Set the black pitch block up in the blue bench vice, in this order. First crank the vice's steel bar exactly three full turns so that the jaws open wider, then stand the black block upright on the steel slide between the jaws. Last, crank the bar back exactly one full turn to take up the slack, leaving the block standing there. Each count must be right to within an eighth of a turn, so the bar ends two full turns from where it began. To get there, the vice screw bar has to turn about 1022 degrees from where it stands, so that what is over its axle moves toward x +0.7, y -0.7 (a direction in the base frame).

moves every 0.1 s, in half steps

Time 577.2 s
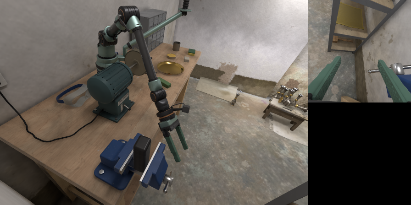C542 R540630321545568442449467421080

R502552486493498499500
R499526489496498500500
hold
hold
hold
hold
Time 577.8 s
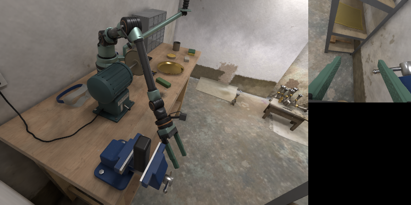C542 R541639320546565440449463422080

R498524486496506491500
R494546469494512483500
R489558459494516478500
R489546459495516480500
R505514487503508492500
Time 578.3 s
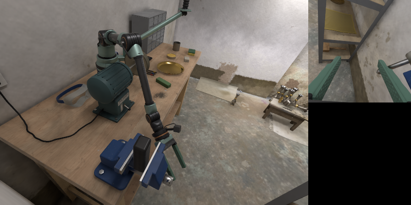C542 R540648312548555432438467429080

R528470517510496502500
R541426525509488514500
R529412519510486522500
R508404498511490523500
R486408476514498520500
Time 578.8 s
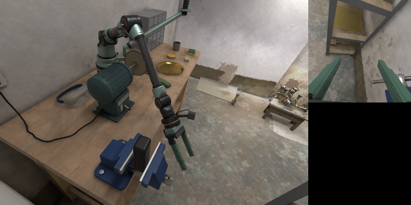C542 R545629314544568442448467421080

R472414451514506515500
R468426438514510511500
R462440425511510510500
R462454421511510508500
R462474430509508509500
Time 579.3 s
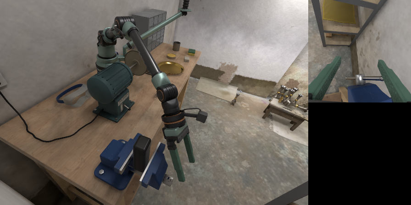C542 R536613297533578447445471422080

R466492448509506509500
R469502459511504508500
R467518487516504510500
R468534522521504512500
R486528540515500508500
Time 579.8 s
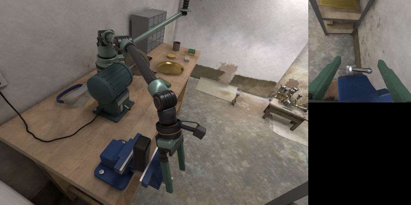C542 R529616293524587457445476420080

R507514543503494501500
R519504544495492498500
R523504549495490498500
R528512558494490496500
R530520568491488495500
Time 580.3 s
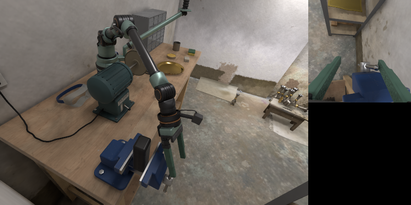C542 R533618306528585455450473418080

R533530573488486493500
R536536569484486490500
R536546561483490488500
R530556548484492485500
R522566532483498484500
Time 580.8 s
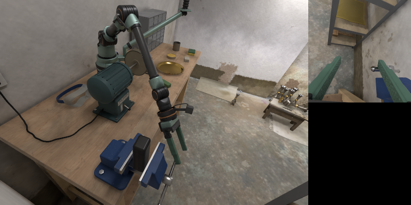C542 R539627318540574446454465418080

R513576518485502483500
R504580498489508481500
R496576482492512479500
R490570465494516478500
R484564457498520477500
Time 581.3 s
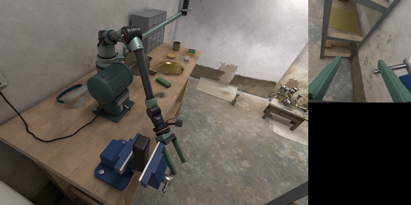C542 R540645316548558435443464426080

R496534473503514483500
R519492507510502497500
R539440521509492509500
R535416523510486520500
R517406507510488522500
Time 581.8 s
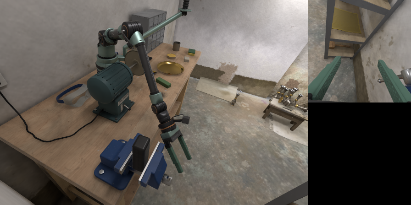C542 R545636316547564439445467423080

R495406485514494520500
R478410459515502517500
R468420442515508513500
R464436429513510509500
R461448419511510510500
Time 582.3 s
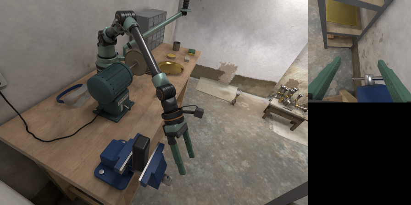C542 R539616305537575445446469421080

R462468425511508508500
R463486440511508508500
R466498452511506508500
R464516480516504510500
R468534516521502512500
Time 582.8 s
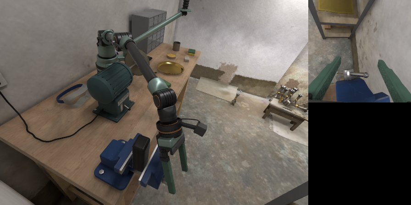C542 R529615292525585455444475421080

R483532539515500508500
R505516547504494503500
R520504550495492498500
R526504554494490496500
R528514564492488497500
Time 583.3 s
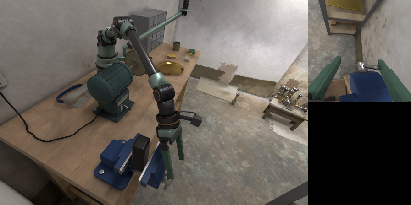C542 R530618302526586456448474418080

R531522569488486494500
R535530572486486494500
R536536565484488490500
R533548555483492488500
R527558542484494485500
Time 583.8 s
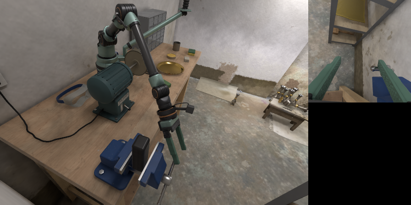C542 R538626318539575446454465418080

R518570529485500483500
R511578513486504480500
R500582491488510479500
R493576477492514479500
R492550479498510486500
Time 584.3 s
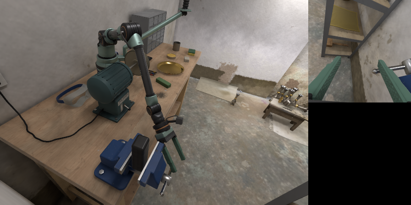C542 R539644317548559435443464426080

R494524492
R496506497501502497500
hold
hold
R504484518503498501500
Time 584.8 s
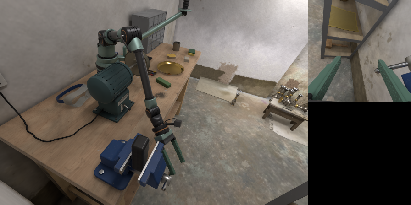C542 R539645316548559435442465426080

R513464540504494503500
R520436561508490507500
R523420576513488509500
R519422568514490511500
R517436554511492510500
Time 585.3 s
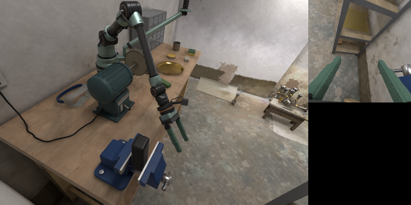C542 R543628333548568444451468419080

R510462531507496505500
hold
hold
hold
hold
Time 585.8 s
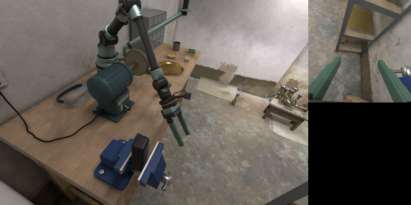C542 R544625335548570447453469417080

hold
hold
hold
hold
hold
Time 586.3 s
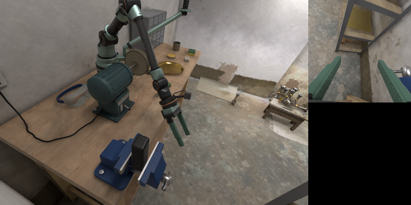C542 R544625335548570446453469418080

done
